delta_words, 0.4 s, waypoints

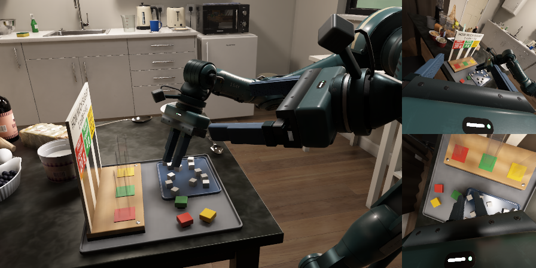R -73 351 648, -33 89 -30, -68 -1 73, 23. L 51 137 393, -80 22 55, 52 -20 83, 110. Base. Camera 454, -1 40 91, 100 2 0

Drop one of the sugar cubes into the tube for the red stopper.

R right 10 down 51 away 7 ccw 12 L right 0 B500500500
